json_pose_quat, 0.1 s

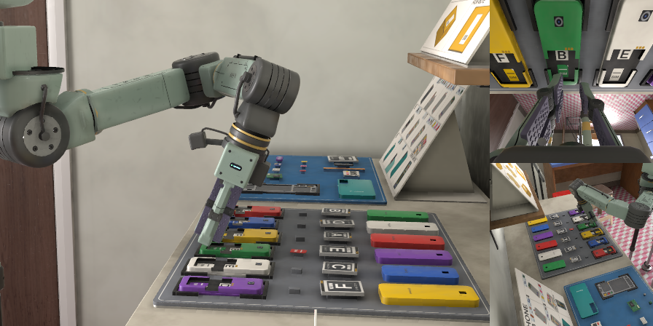R 535 -120 48, -38 5 -93, -14 -99 0, 25. Base. Camera 551 -1239 369, 3 98 -19, 100 -3 1
{"arm": {"position": [0.535, -0.120, 0.048], "rotation": [0.014, -0.979, 0.067, 0.193], "gripper": 0.025}, "base": [0.000, 0.000, 0.000]}

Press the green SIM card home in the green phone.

{"arm": {"position": [0.534, -0.122, 0.044], "rotation": [0.019, -0.969, 0.067, 0.239]}}
